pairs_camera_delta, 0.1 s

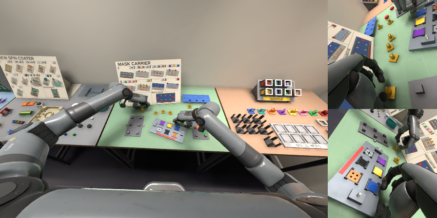R 112 101 676, 0 62 78, -88 -37 29, 15, tips 17 24 108, 26 68 109, 6 44 74, -13 40 66. L -149 -5 756, -1 61 79, -93 29 -23, 8, tips 17 -29 108, 25 -64 109, 6 -44 75, -13 -40 67. Base. Camera 618, 0 -62 -78

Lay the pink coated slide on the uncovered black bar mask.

R: position x=+48 y=-15 z=+10 rotation rx=+0.0 ry=-3.0 rz=-3.8 grip=+1 thumb thumb_x=+0 thumb_y=+0 thumb_z=+0 index index_x=+0 index_y=+0 index_z=+0 middle middle_x=+0 middle_y=+1 middle_z=+1 ring ring_x=+0 ring_y=+0 ring_z=+0 | L: position x=+1 y=+0 z=+0 thumb thumb_x=+0 thumb_y=-1 thumb_z=-1 index index_x=+0 index_y=+0 index_z=+0 middle middle_x=+0 middle_y=+0 middle_z=+0 ring ring_x=+0 ring_y=+0 ring_z=-1 | base forward=+0 left=+0 turn_left=+0.0
